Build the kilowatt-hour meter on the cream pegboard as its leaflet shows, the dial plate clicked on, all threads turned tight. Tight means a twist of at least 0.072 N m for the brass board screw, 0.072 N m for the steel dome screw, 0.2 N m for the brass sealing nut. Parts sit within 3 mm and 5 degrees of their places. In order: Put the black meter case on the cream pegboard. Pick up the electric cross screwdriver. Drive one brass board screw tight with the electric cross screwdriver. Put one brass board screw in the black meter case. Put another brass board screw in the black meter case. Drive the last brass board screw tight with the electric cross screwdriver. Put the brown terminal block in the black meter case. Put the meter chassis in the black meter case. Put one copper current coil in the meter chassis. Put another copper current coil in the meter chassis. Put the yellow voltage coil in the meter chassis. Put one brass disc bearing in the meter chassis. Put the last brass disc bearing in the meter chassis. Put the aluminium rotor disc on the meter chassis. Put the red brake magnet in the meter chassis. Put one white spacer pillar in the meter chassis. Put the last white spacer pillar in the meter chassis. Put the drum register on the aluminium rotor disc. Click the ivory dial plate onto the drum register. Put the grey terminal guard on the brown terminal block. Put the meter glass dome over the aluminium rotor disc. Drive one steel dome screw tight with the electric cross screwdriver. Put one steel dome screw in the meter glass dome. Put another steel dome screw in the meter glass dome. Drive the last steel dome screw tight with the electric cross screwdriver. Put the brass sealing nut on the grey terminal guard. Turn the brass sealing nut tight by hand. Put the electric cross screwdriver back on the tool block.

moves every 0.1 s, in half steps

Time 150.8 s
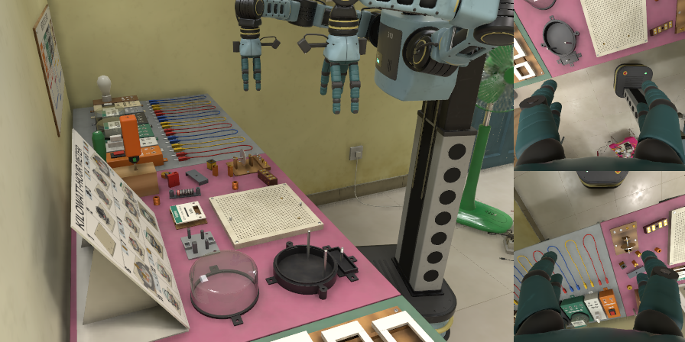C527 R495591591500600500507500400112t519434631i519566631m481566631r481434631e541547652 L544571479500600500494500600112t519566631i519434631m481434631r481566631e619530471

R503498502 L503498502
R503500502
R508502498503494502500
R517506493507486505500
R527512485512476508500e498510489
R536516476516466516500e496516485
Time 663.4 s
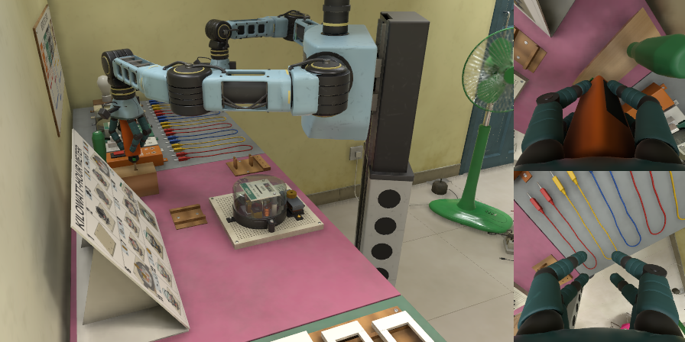C527 R470611614500600500519500598032t519476631i519524631m481524631r481476631e536560652 L414617526500600500410500544019t519517630i519482630m481483630r481517630e467564471

Li503543467m503542468r503457467
Li503543467m503542468r503457467
Li503543467m503542469r503457468
Li503543467m503542469r503457468
Lt499479490i502535478m502535479r502465478
Lt499493498i501513495m501513495r501487495
Lt500501500i500499500m500499500r500501500
L501498498t500503500i500497500m500497500r500503500
Lt500505500i500496500m500496500r500505500
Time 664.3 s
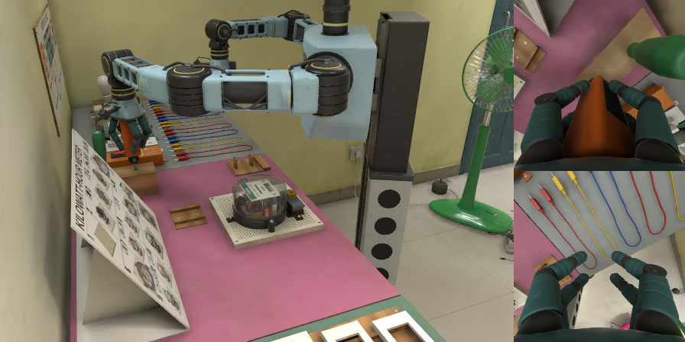C527 R470611614500600500519500598032t519476631i519524631m481524631r481476631e536560652 L414617526500600500410500544026t519520631i519479631m481480631r481520631e467564471

Lt499507500i500494500m500493500r500508500
Lt499507500i500493500m500493500r500508500
Lt500503500i500495500r500504500
Li500499500m500498500
hold
Lm500501500
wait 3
L502496497
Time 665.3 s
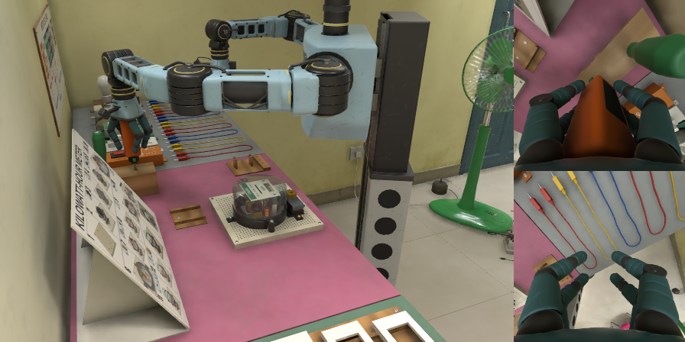C527 R470611614500600500519500598032t519476631i519524631m481524631r481476631e536560652 L414617526500600500410500544037t519526631i519473631m481474631r481527631e467564471

L502476497
L502450497
L504414498
L504384498
L507360493
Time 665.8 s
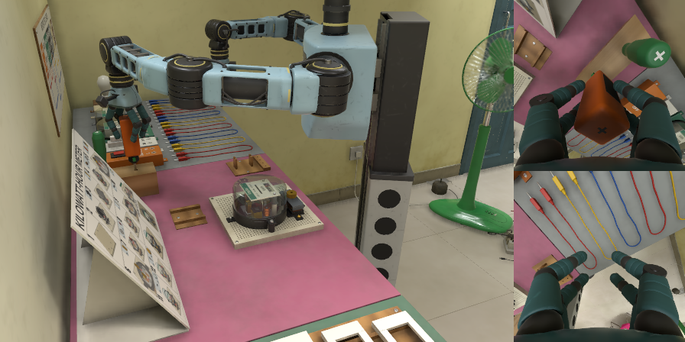C527 R470611614500600500519500598032t519476631i519524631m481524631r481476631e536560652 L414607526500600500410500544037t519526631i519473631m481474631r481527631e467559471

L516352484
L542366461
L568390433e513450411
L592418406e522454369
L607442392e537454355
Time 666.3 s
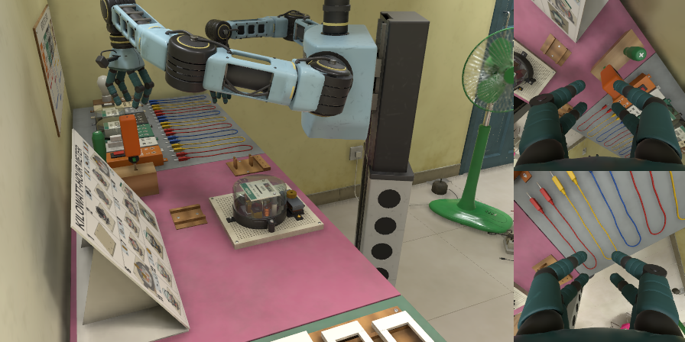C527 R470611614500600500519500598032t519476631i519524631m481524631r481476631e536560652 L422582519499600500410499544037t519526631i519473631m481474631r481527631e469548461

L610464391
L602482403
L580504424
L555520446
L532522468
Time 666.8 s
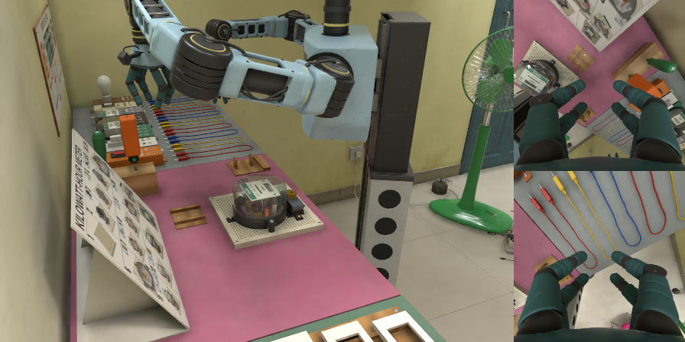C527 R470611614500600500519500598032t519476631i519524631m481524631r481476631e536560652 L438578502498600500410498544037t519526631i519473631m481474631r481527631e477545438

L516516484
hold
hold
hold
hold
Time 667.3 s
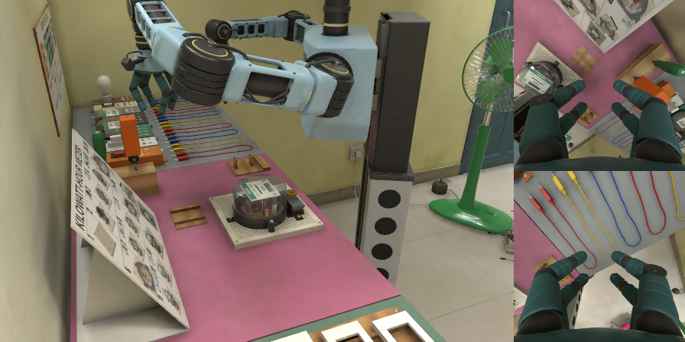C527 R470611614500600500519500598032t519476631i519524631m481524631r481476631e536560652 L441581500500600500410500544037t519526631i519473631m481474631r481527631e478546436

hold
hold
L503500499
hold
hold
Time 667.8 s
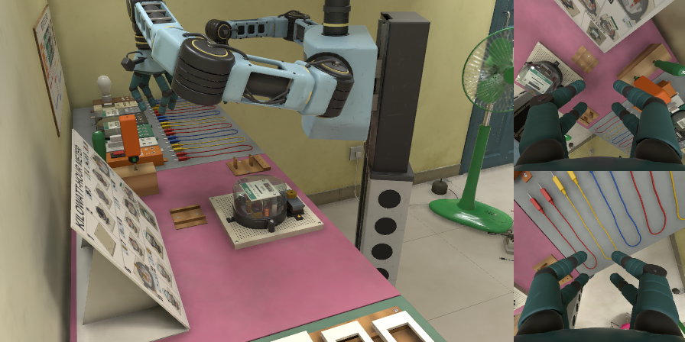C527 R470611614500600500519500598032t519476631i519524631m481524631r481476631e536560652 L441581500500600500410500544037t519526631i519473631m481474631r481527631e478546436

L501500498
done
